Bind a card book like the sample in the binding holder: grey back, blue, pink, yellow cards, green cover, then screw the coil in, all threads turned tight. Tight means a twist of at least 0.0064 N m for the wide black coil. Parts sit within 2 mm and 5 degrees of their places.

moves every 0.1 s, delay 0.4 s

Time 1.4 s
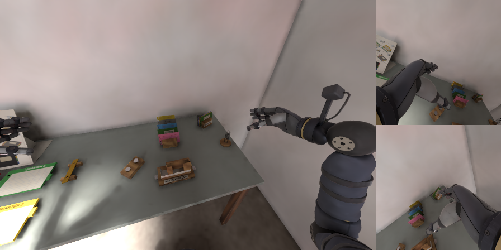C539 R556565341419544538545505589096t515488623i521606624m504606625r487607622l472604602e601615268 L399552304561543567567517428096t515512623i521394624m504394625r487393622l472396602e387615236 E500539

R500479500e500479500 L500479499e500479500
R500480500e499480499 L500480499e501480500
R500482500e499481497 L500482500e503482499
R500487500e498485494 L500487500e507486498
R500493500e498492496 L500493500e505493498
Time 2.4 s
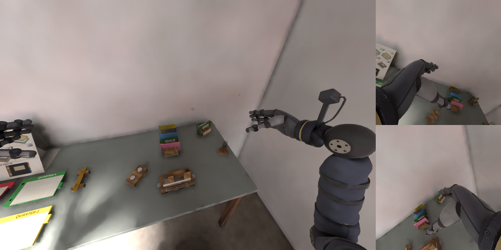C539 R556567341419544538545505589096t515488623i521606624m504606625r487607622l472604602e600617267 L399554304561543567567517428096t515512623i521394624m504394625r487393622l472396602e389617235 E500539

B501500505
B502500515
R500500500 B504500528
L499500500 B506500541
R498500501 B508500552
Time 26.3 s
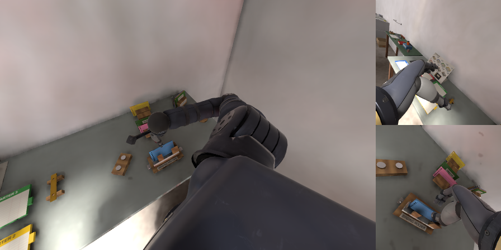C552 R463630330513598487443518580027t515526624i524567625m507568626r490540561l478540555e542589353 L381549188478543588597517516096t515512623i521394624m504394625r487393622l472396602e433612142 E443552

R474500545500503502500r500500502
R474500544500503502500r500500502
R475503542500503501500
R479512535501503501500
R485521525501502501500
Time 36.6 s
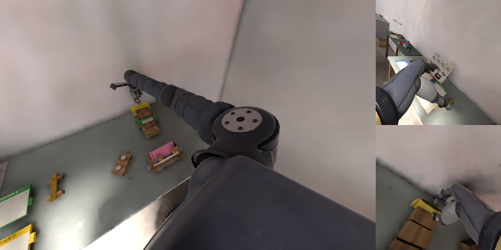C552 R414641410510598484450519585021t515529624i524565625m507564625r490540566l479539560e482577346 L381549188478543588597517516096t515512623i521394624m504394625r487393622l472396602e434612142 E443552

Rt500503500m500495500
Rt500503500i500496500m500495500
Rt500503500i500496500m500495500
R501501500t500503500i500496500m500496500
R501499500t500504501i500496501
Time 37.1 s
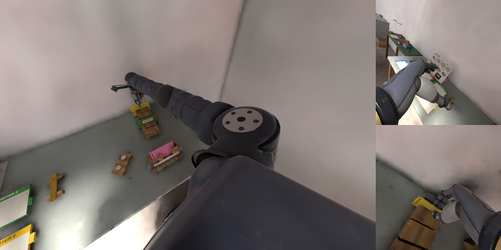C552 R414644410510598482451520584011t515533624i524560625m507557625r490540566l479539560e480576345 L381549188478543588597517516096t515512623i521394624m504394625r487393622l472396602e434612142 E443552

R500491501t500499500i500496500m500500499
R498481503t500501500i500496500m499498499
R497469505t500506498i499499499m499496498r500500499l500500499
R496461507t501511497i499498498m499494498r500500497l500500497
R497453506t501513496i499497498m500494498l501500497
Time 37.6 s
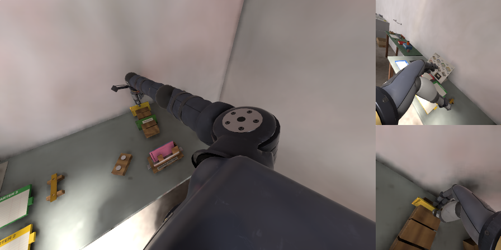C552 R414644410510598482451520585003t515536625i524555626m507552626r490540566l479539560e481576345 L381549188478543588597517516096t515512623i521394624m504394625r487393622l472396602e434612142 E443552

R498452503i499496498m500494497r500500497
R504465494i499495498r500500497l501501498e521499513
R510482484r500500497l501500498
R514492479m499494497r500500497l500500498
R515493476r500500497l500500498
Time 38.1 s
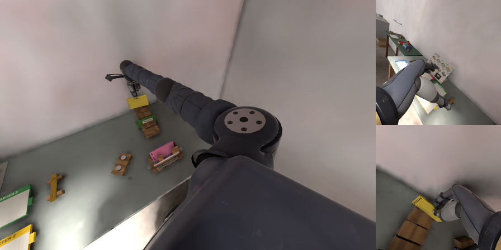C552 R413624413510598483451520585000t515538624i524553625m506551626r490540563l479539557e481568349 L381549188478543588597517516096t515512623i521394624m504394625r487393622l472396602e434612142 E443552

R520496466
R526499456499499500500r500501498l500501498
R529500452
R529501452499499499500
R528501453499499499500t500511496r499501498l500501499e537507503
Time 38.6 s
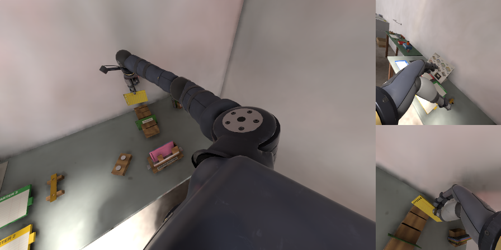C552 R418615403510598483451520585000t515538624i524553625m507551625r490540559l479540554e499577355 L381549188478543588597517516096t515512623i521394624m504394625r487393622l472396602e434612142 E443552

R528501453
R528501452
R528501452499499500500r500502499
R528501453
R528500453498499499500
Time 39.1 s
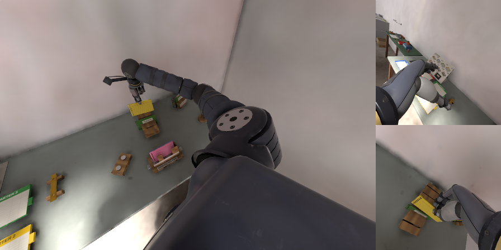C552 R433615379510598484449519584000t515538624i524553625m507551625r490541557l478541552e521583357 L381549188478543588597517516096t515512623i521394624m504394625r487393622l472396602e433612142 E443552

R528500453498499499500
R528501452499499500500
R528501452499499500500e516498498
R528501453
R526505456499499499500
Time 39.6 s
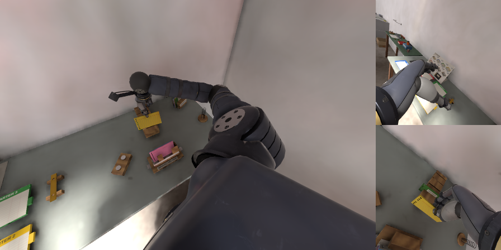C552 R449615354511598483448520583000t515538624i524553625m507551625r490543556l478541551e534584357 L381549188478543588597517516096t515512623i521394624m504394625r487393622l472396602e433612142 E443552

R522510462
R514516475
R508518487
R503512495
hold
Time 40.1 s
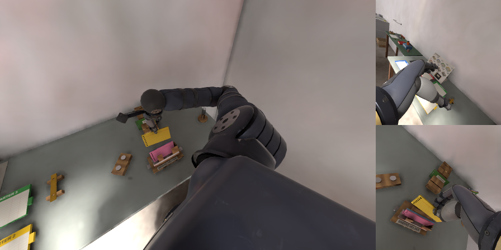C552 R463616330511598483447520582000t515538624i524553625m507551625r490543556l478541551e541585355 L381549188478543588597517516096t515512623i521394624m504394625r487393622l472396602e433612142 E443552

hold
hold
hold
R498503502501495500500
R496506504503491500500
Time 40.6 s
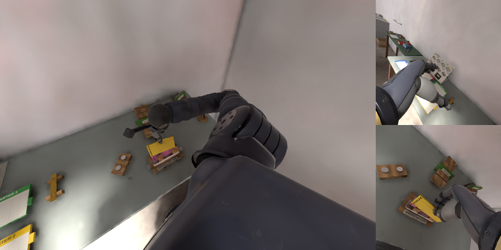C552 R466622325511598483447521582000t515538624i524553625m507551625r490543556l478541551e542587354 L381549188478543588597517516096t515512623i521394624m504394625r487393622l472396602e433612142 E443552

R497509504503492500500
R498511502502495500500
R499514501500497500500
R500515500
R500515499499500499500t499511496i499496499
R500514499499500499500
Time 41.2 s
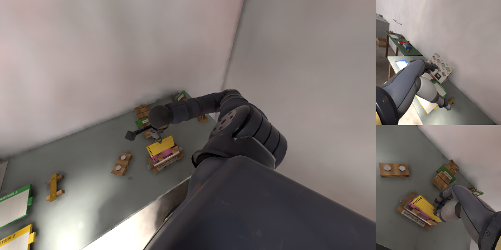C552 R465625327513598487439518577000t515538624i524553625m507551625r490543556l478541551e544587353 L381549188478543588597517516096t515512623i521394624m504394625r487393622l472396602e433612142 E443552

R501513499498500499500
R501511499
hold
hold
R500500500
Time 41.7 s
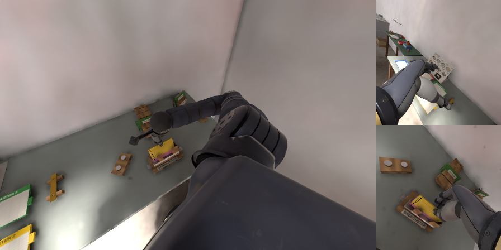C552 R465633326515598486438520576000t515538624i524553625m507551626r490543556l478541551e546588352 L381549188478543588597517516096t515512623i521394624m504394625r487393622l472396602e433612142 E443552

hold
Rt499508498i499497499m499495498
Rt500503499i500499499m500498499
R501499499t500499500i500501500m500501500
Rt500498500i500502500m500502500
Rt500497500i500503500m500503500
R500499500t500496500i500505500m500504500
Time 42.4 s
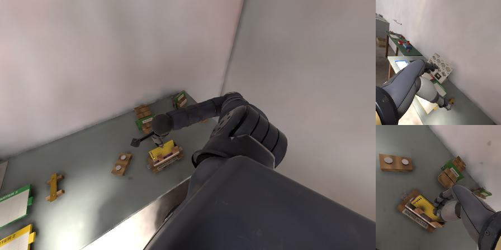C552 R465635326515598485438521576000t515537624i523553625m506551626r490543556l478541551e546589352 L381549188478543588597517516096t515512623i521394624m504394625r487393622l472396602e433612142 E443552

R500496501t500489500i500512501m500515500r500498504l500499502
R498488503t500492500i500511501l501498506
R495481508i500508500r500498507
R486483522500502500500t500498500r500500504l500499502
R478490536500503500500r500500503l500500502
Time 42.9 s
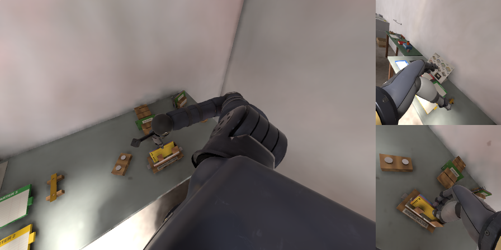C552 R465634326515598485438521576009t515533624i524558625m506556626r490543556l478541551e546589352 L381549188478543588597517516096t515512623i521394624m504394625r487393622l472396602e433612142 E443552

R473496544500503501500r500500502
R472499546500504501500r500500502e486497504
R472500546501504501500r500500502l500500502
R472500546501504501500
R472500546501504502500r500499501
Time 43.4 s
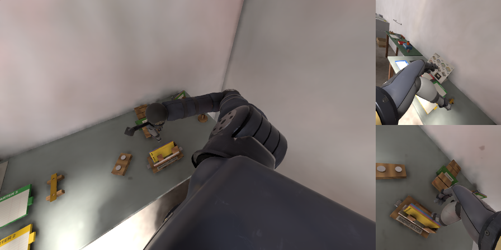C552 R458628337514598484440521577028t515525624i524568625m506568626r490541563l478539557e541587354 L381549188478543588597517517096t515512623i521394624m504394625r487393622l472396602e433612142 E443552

R472500546501504502500l501500500
R472501546502504501500
R473503544502504501500
R477512535501503501500
R483521526501502501500
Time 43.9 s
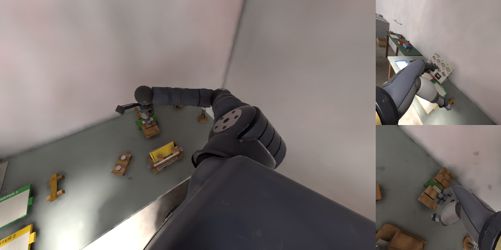C552 R443628361511598484445520581028t515525624i524568625m506568626r490540566l478539560e530588355 L381549188478543588597517517096t515512623i521394624m504394625r487393622l472396602e434612142 E443552

R492524512
R499522502
R502514498
hold
hold
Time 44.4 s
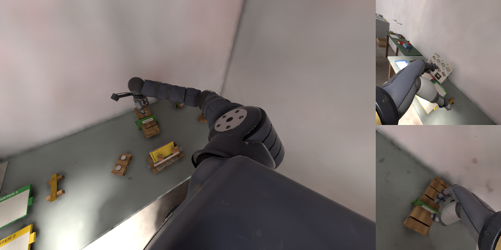C552 R431634380510598484450519584028t515525624i524568625m506568626r490540566l479539559e519590354 L381549188478543588597517517096t515512623i521394624m504394625r487393622l472396602e434612142 E443552

hold
hold
R501505499t500505500i500495500m500494499
R502510498499501500500
R502513498t500505500i500495500m500494500
R501511499499500499500t500504500i500495500m500495500
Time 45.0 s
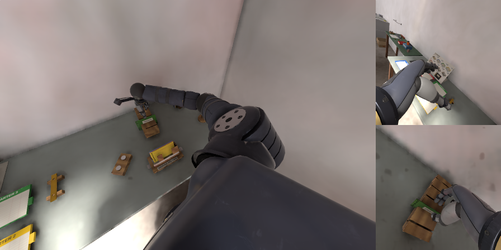C552 R431639380509598485450518585028t515525624i524568625m506568626r490540566l479539559e519591353 L381549188478543588597517516096t515512623i521394624m504394625r487393622l472396602e434612142 E443552

R500508499t500504500i500495500m500495500
R500504499t500504500i500495500m500495500
Rt500505500i500495500m500495500
Rt500505500i500495500m500495500
Rt500505500i500494500m500495500
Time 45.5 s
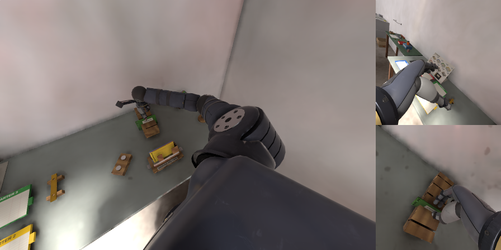C552 R432643379510598483450520585014t515532624i524561626m506560625r490540566l479539559e519593352 L381549188478543588597517516096t515512623i521394624m504394625r487393622l472396602e434612142 E443552

R500500500t500505500i500495500m500496500
Rt500502500m500499500
R500499500t500505498i499498498m500498498
R499491501t501510496i499496498m499496497r500500498l500500498e500494504
R498481503t501512495i498495497m499494497r500500497
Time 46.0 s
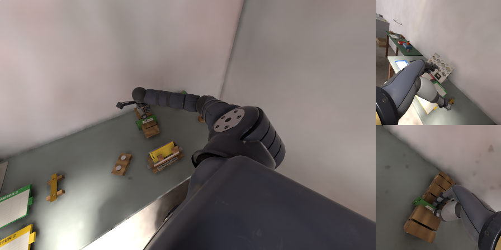C552 R432644379510598483450520585000t515538625i524553626m506553626r490540566l479539559e520593352 L381549188478543588597517516096t515512623i521394624m504394625r487393622l472396602e434612142 E443552

R497470505r500500497l501500497
R497461506r500500497
R497454506r500500497l501501498
R499452502r500500497l500500498
R509462486
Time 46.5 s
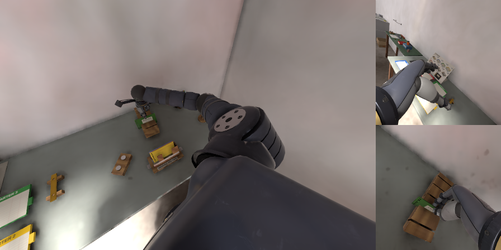C552 R431639380510598483450519585000t515539624i523552625m506552625r490540564l479539558e519590354 L381549188478543588597517516096t515512623i521394624m504394625r487393622l472396602e434612142 E443552

R520476469499499500500r500501497l500500498
R527489458
R529496454499499500500r500501498l500501498e528498501
R529500454
R528501454499499499500r499501499l500501498
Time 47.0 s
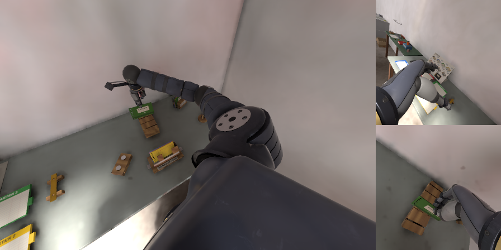C552 R433617377510598483450519584000t515540624i523552625m506552625r490540560l479539554e521584357 L381549188478543588597517516096t515512623i521394624m504394625r487393622l472396602e434612142 E443552

R528502453499498499500
R528501453
R529501454r500501499l500501500
R529502454499499499500
R527505456
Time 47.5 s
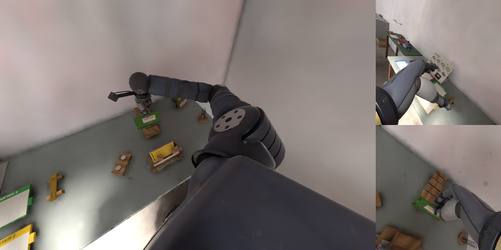C552 R448615354510598483448519583000t515540624i523552625m506552625r490541557l478541552e534584357 L381549188478543588597517516096t515512623i521394624m504394625r487393622l472396602e434612142 E443552

R523509461
R515515474
R508518487
R503513495
R501505498
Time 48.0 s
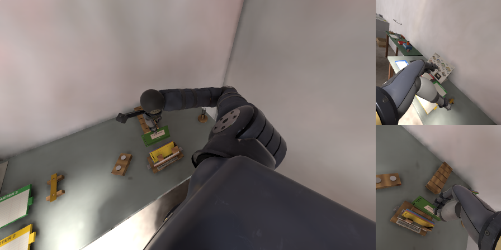C552 R463616331511598483447520582000t515540624i523552625m506552625r490542556l478542551e540586355 L381549188478543588597517516096t515512623i521394624m504394625r487393622l472396602e434612142 E443552

hold
R500500500500499500500
hold
hold
R498506501503499500500
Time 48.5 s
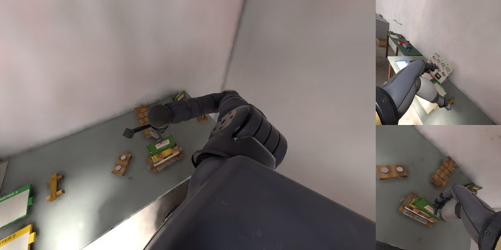C552 R466622325511598483447521582000t515539624i523552625m506552625r490542556l478542551e542588353 L381549188478543588597517516096t515512623i521394624m504394625r487393622l472396602e434612142 E443552

R497512502505498500500
R498516501504498500500
R500516500
R501516500499500499500e503500499
R501515500
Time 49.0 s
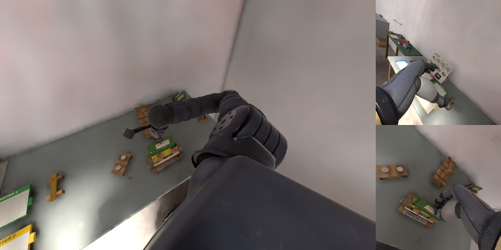C552 R466624325511598486446518582000t515539624i523552625m506552625r490542556l478542551e542589353 L381549188478543588597517516096t515512623i521394624m504394625r487393622l472396602e434612142 E443552

R501514500498500499500
R501512499
R500507499
hold
hold
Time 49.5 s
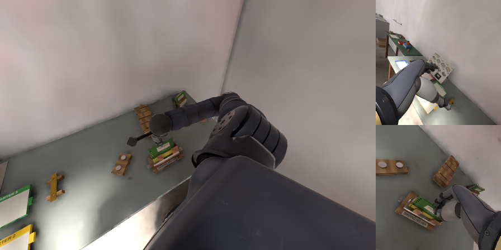C552 R466632326513598487445518581000t515539624i523552625m506552625r490542556l478542551e544590352 L381549188478543588597517516096t515512623i521394624m504394625r487393622l472396602e434612142 E443552

Rt500510497i500496499m500494497r500501499
Rt500508498i500497499m500495498
Rt500503499i500499499m500498499r499500500
R500500501t500499500i499501500m499501500r500499500
Rt500498500i500502500m500502500
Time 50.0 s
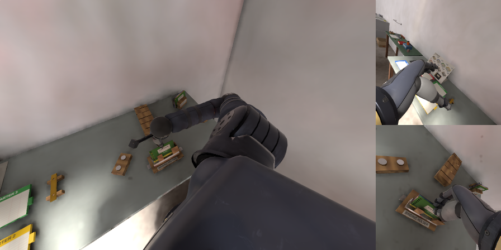C552 R466635325513598486445519581000t515539624i523553625m506552625r490542556l478542551e544590352 L381549188478543588597517516096t515512623i521394624m504394625r487393622l472396602e434612142 E443552

Rt500497500i500503500m500503500
R499499501t500496500i500504500m500504500
R499497501t500488500i500513500m500514500r500498503l501498502
R499491502t500481500i500516500m500520500r500499506l500499503
R499485504500499500500t500485500i500517500m500517500r500499505l501498505
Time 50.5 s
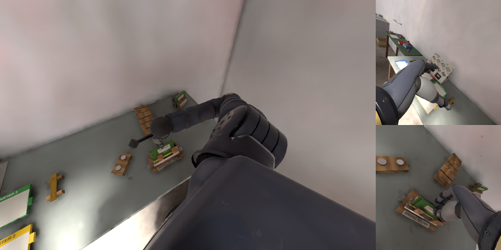C552 R466635326513598486445519581002t515537624i524555625m506554625r490542556l478542551e544590352 L381549188478543588597517516096t515512623i521394624m504394625r487393622l472396602e434612142 E443552

R505484512499493501500l500499503
R513487520498485503500r500500502
R521492526498477505500r500500502l500500502
R525497527498471506500r500500502
R526499528498469506500r500500502
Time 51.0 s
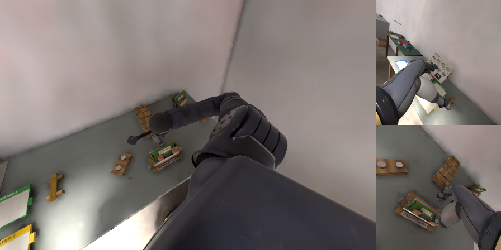C552 R466630328513598486442519579042t515518624i524575625m506575625r490540562l478540556e546586353 L381549188478543588597517517096t515512623i521394624m504394625r487393622l472396602e434612142 E443552

R525499527498470505500r500500502l500500502
R521499524499474505500r500500502
R517500520499479504500l501500501
R516500518499481504500l501500501
R515500517499483503500
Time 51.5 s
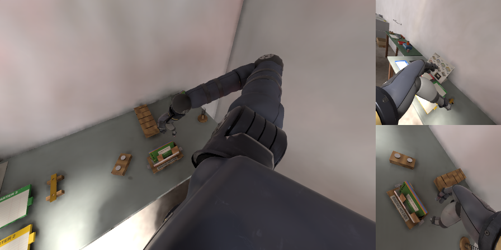C552 R478628342512599488410515540044t514517624i523576625m506576625r490540565l478539558e567545353 L381549188478543588597517516096t515512623i521394624m504394625r487393622l472396602e433612142 E443552

R513500517500484503500
R512500515500485502500
R512500514500485502500e513513495
R516500516499481503500e517521494
R520500521499475504500e513522496
